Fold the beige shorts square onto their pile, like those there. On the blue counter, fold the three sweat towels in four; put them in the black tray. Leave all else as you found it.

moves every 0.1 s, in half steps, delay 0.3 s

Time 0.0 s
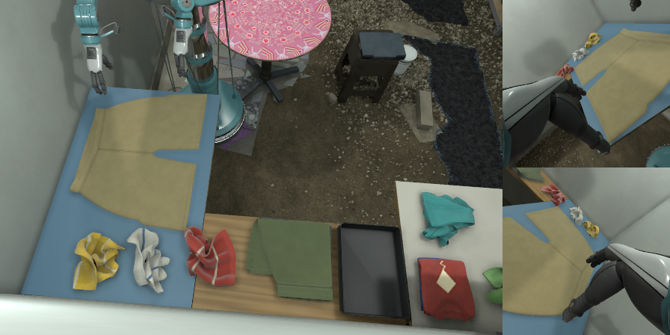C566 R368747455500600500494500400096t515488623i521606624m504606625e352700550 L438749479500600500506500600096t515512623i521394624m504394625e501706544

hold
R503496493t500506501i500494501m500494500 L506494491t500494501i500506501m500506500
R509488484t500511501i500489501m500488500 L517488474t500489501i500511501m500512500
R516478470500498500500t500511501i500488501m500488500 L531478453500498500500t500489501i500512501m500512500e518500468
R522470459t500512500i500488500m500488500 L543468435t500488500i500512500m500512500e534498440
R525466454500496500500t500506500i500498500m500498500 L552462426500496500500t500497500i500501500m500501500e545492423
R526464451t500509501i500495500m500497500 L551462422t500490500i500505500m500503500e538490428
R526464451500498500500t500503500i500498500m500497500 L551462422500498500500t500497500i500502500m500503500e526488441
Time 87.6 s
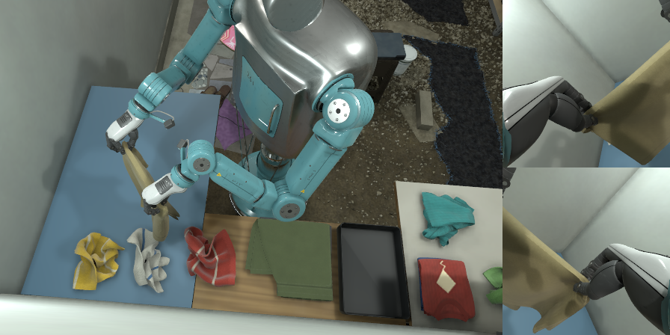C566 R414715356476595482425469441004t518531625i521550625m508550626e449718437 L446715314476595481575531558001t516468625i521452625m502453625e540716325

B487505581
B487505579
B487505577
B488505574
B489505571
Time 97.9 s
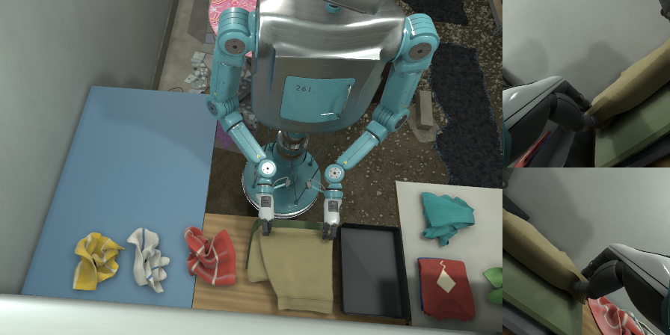C566 R518785318496579439495439421003t521531625i521550626m508549625e480733420 L571785314496579439505562579001t515468625i521452625m502452625e625733408

R500518520496500501500 L503518522498500498500
R501512516 L501514516498500498500
R500508510
L501510506
hold
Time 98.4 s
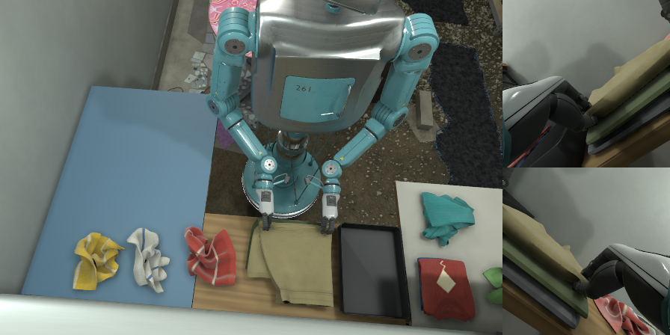C566 R519789324496576435495435424003t521531625i521550626m508549625e480733421 L572789320496576436505565576001t515468625i521452625m502452625e625733410

hold
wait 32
R499502504 L501504504
R497500507 L499502506
R498496511 L500500510
R497494515 L499500513
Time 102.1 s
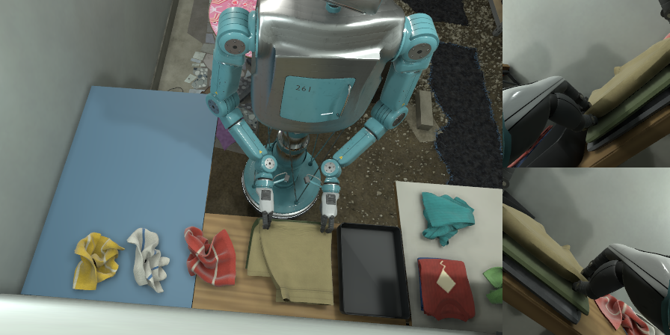C566 R519790325496576436495435424003t521531625i521550626m508549625e480733422 L572789321496576436505565576001t515468625i521452625m502452625e625733410

R497496517 L499500516502498502500
R497500517 L499500516
R499502515 L501502514502500500500
R500500510 L501502512
R499500506
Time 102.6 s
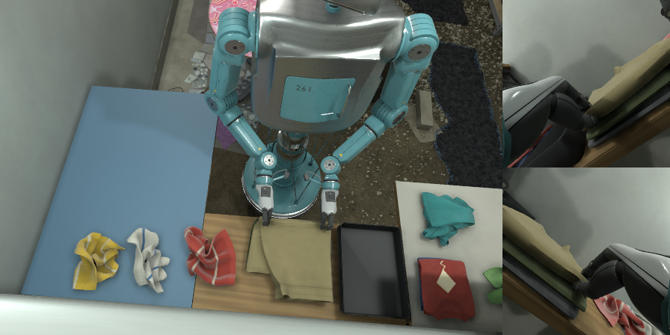C566 R519789328496577436495436424003t521531625i521550626m508549625e478733425 L572789324496577436504564577001t515468625i521452625m502452625e626733413

hold
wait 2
Rt498529489i498481491m497492495 L500500500t503470488i498517492m502507496
R500498500t496513496i499497498m497504499 L500498502t501486495i499500498m501495499
R500496500t494494500i500517501m498519501 L500496502t500506499i500481501m500479501
R498494502t495487500i500521500m499520501 L500494500t500514500i501476501m501479500
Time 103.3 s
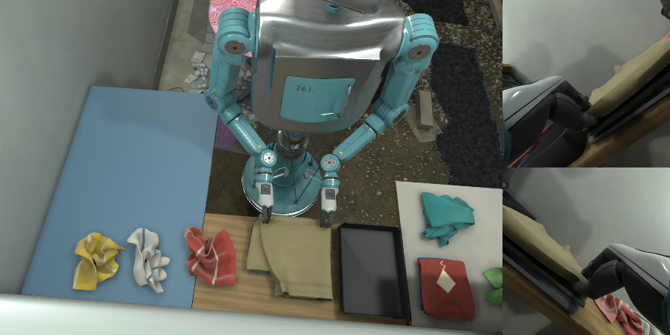C566 R519789329496577436495436423003t521531625i521550626m508549625e478733426 L572789325496577436505564577001t515468625i521452625m502452625e626733414

R498494502t495485499i500520499m499517499 Lt500517500i500479500m502483499
R500494500t498489500i500513499m499511500 L498494500498500500500i500486499m502489499
R502494500t499497500i500505500 L500494500t500503500i500495499m501494500
Ri500501500 L500494500i500499500
R500496502 L500494500
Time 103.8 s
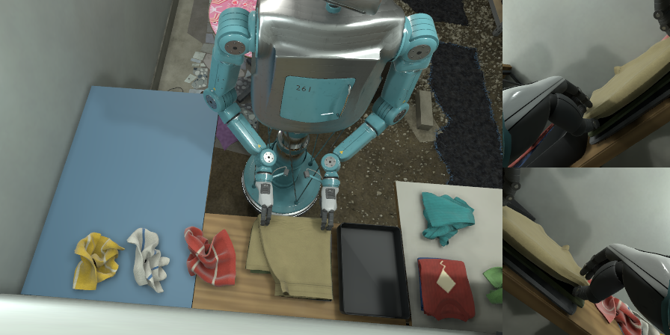C566 R518788330496577436495436423036t515520624i521572626m504570625e477733427 L572788326496577437505563577036t515480624i521428626m504430625e627733415

R500494500
L500496500
L500498500
hold
hold
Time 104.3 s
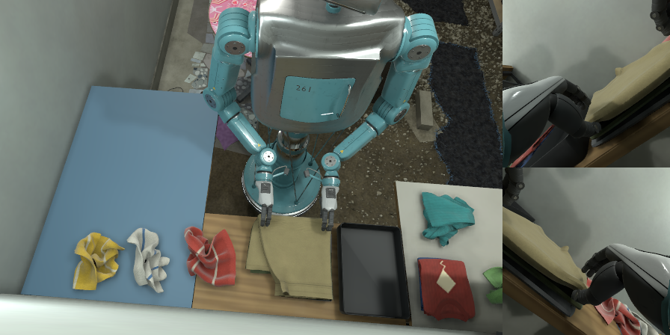C566 R519786330496577436495436423041t515519625i521574626m504575626e477733427 L572787326496577436505564577041t515481625i521426625m504426625e627733415

hold
R500500510 L500500510
R501498522 L501498522
R503490534502498500500 L504490536
R502484538 L504482540
R498476527508500498500e481492527 L504476528508500500500e521494522
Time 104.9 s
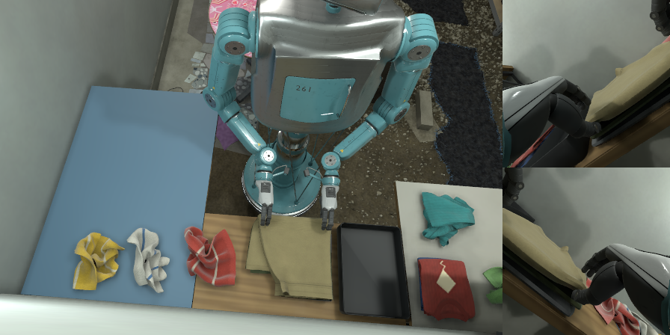C566 R519786332496577436495436423041t515519625i521574626m504575626e476732429 L572786328496577436505564577041t515481625i521426625m504426625e628733417

R496470509518500498500 L504470509516498499500e519494514
R493460497524500499500 L507460496522500497500
R491452496524500499500 L509454496524500499500
R489448496522500499500 L512450497524500499500
R489450496520500498500 L512448497522500499500
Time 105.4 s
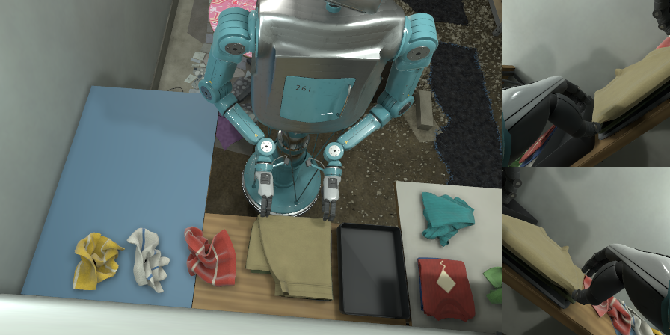C566 R518779337497584445495445416041t515519625i521574626m504575626e472730435 L573779333497583444505556583041t515481625i521426625m504426625e633732422

R489450496520500498500 L511448496520500498500
R489452496518500500500 L509452496518500498500
R491460496514500499500 L507460496514500499500
R493472497510500500500 L506472499510500500500
R496486499 L504486499
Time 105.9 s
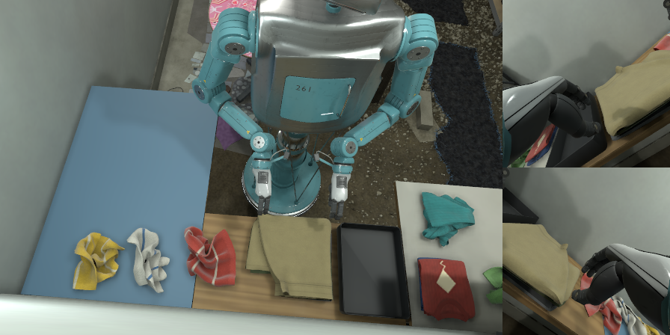C566 R515765337498593463494463407041t515519625i521574626m504575626e467729432 L576765333498593462505538592041t515481625i521426625m504426625e638730419

R500494500502500500500 L502494500502500500500
R500500500
hold
hold
R508502498498494500500t500495500i500505500m500504500 L516502501498506500500t500505500i500495500m500495500
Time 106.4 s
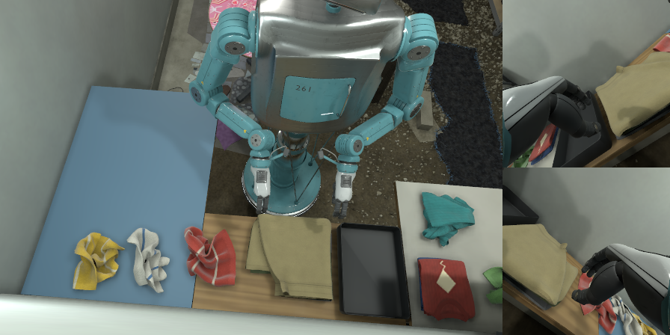C566 R514762337499594466494466406041t515519625i521574626m504575626e465729429 L577762333498594466506534594041t515481625i521426625m504426625e639730417

R520506498494488499500 L537502502498510500500t500507500i500493500m500493500e555478500
R532510495489482498500 L562504505496516501500i500493500e585460504
R540514496487478497500 L579504506496522501500
R544514495485474497500e492498490 L585504506496524501500
R544514495485472497500 L585504506497524503500
R543514493485474497500 L587504506495524503500
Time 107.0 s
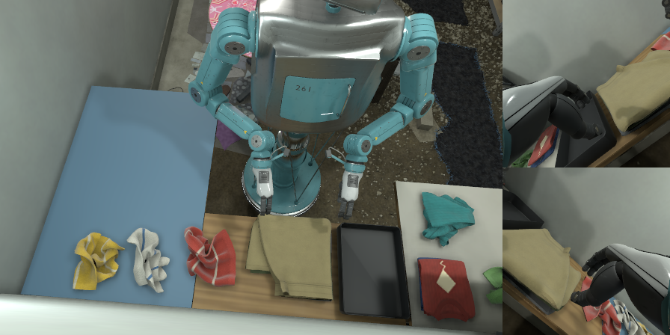C566 R519764336503592461503461408049t515514625i521579626m504579626e465728429 L586763334495593464514536592053t515487625i521419625m504419625e654722418

R544514495485474497500 L587504506494524501500
R546514494485474497500 L587504506496524501500
R542516495487474497500 L583504505496524501500
R534512495489478498500 L568504504496520501500
R524508497491484498500 L548504504498514500500
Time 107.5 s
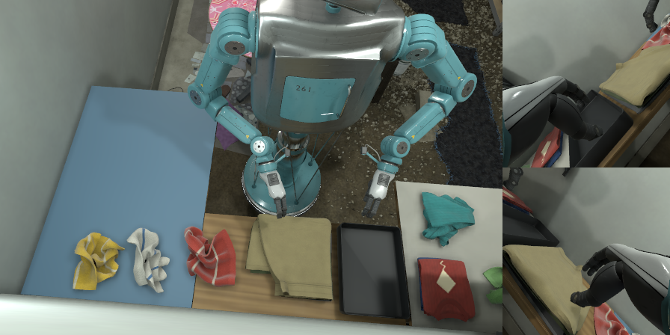C566 R533768334516585450525448419050t515514625i521579625m504579626e465729426 L611764336484591463535541584055t515488625i521418625m504419625e675703422

R514504497 L525500503
L509500502500502500500
hold
hold
hold
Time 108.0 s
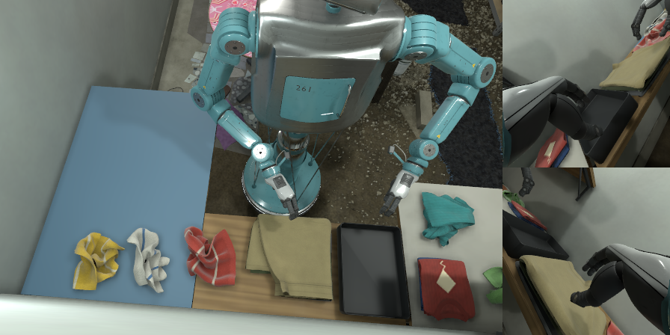C566 R539770333524582448534443425050t515514625i521579625m504579626e467730425 L622764336480591463544542579055t515488625i521418625m504419625e679696425

hold
hold
L498500498
hold
L500500498
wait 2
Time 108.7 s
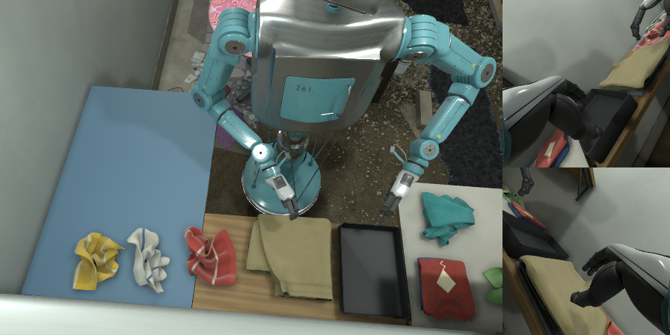C566 R538770333524582448533443425050t515514625i521579625m504579626e467730425 L621764336480591463544542579055t515488625i521418625m504419625e679697424

hold
B501501498
B503503490
B506505480
B509508470
B512511460
B514513450
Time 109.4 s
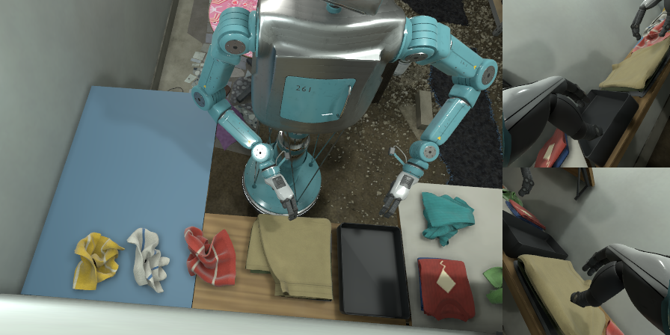C566 R536770332521582447530443424050t515514625i521579625m504579626e468730427 L619764332478591464547542577055t515488625i521418625m504419625e680697419

B516515443
R500500500 B519516437
B521518431
B522519426
B523519423
